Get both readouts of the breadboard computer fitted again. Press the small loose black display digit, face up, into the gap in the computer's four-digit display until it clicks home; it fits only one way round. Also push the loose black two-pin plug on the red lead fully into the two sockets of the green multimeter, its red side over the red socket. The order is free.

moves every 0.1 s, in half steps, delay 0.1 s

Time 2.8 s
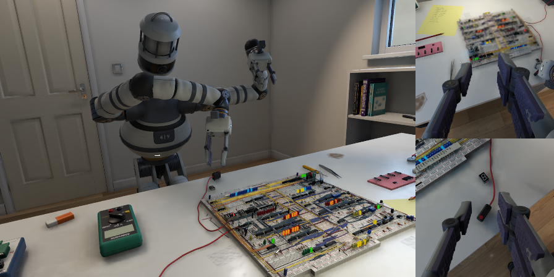C514 R505570452486580441403500523035e451509464 L557511493508558419400500490035e566527584

R500502500500500500505
R500516500500504500500
R500532500503506499500
R500534500
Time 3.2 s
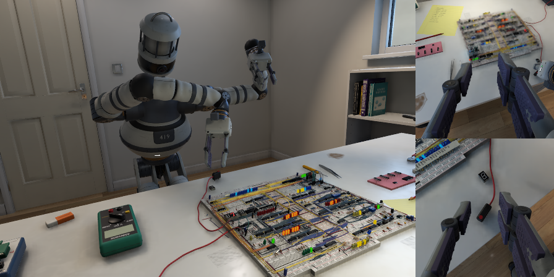C514 R505572452485580442403500525041e451510464 L557511493508558419400500490035e566527584

R500526500
R500522500
R500522500e502518495
R500514500e503516499
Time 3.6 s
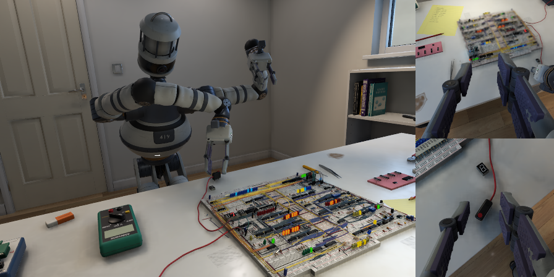C514 R505578452485580442403500526040e452513464 L557511493508558419400500490035e566527584

Re501506498
hold
R500502500
R501498498500500500475
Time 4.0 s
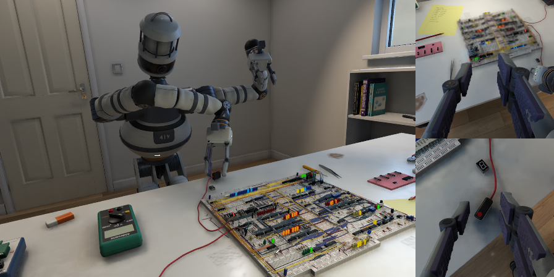C514 R505579452485580443403500526040e452515463 L557511493508558419400500490035e566527584

hold
R500500500
hold
hold
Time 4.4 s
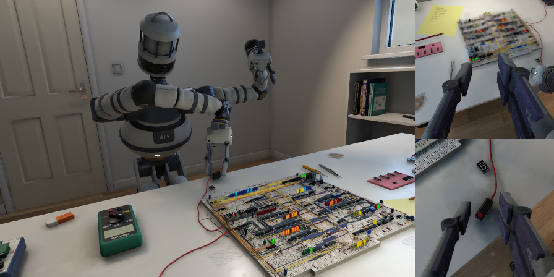C514 R505579452485580443403500526029e452515463 L557511493508558419400500490035e566527584

hold
R500500500500500500484
hold
hold
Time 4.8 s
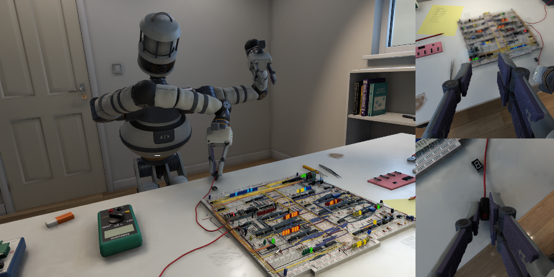C514 R505579452485580443403500526011e452515463 L557511493508558419400500490035e566527584

hold
R500494500
R500470500
R500442500
R497432497
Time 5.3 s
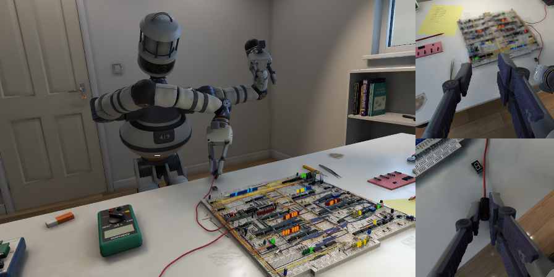C514 R505577452485580442403500526011e452514463 L557511493508558419400500490035e566527584

R490438489500496500500
R475460473500474500500
R459480459499452502500
R448494450499442502500
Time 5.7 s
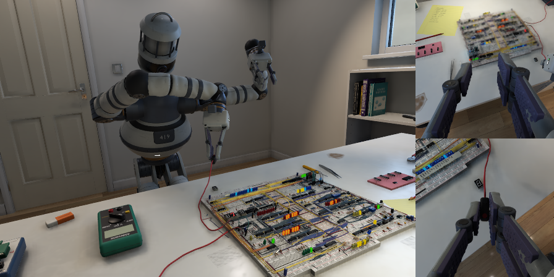C514 R503565449490580441402501518011e446506460 L557511493508557419400500490035e566527584

R444498446500440500500
R444500446502440501500
R443500447502440501500
R443500447499440502500
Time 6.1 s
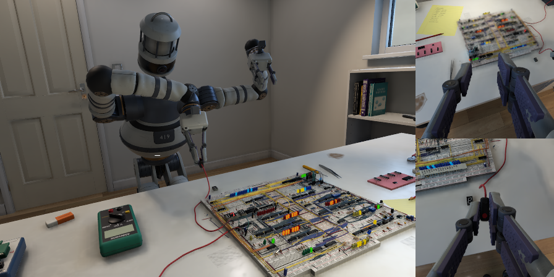C514 R491564438516580442403501474011e421502447 L557511493508557419400500491035e566527584

R441502447499440502500
R444502446502442501500
R444500446502440501500
R443500447500440500500
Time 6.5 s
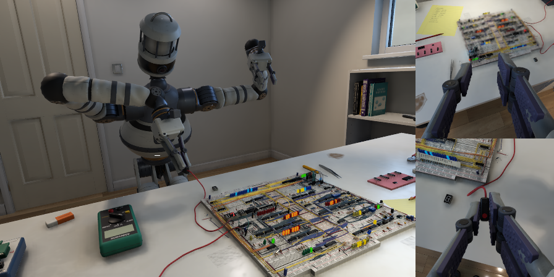C514 R480564427539580455424500435011e392506441 L557511493508557419400500491035e566527584

R443500447500440500500
R443500447499440502500
R441500447497438501500
R441500447497438501500
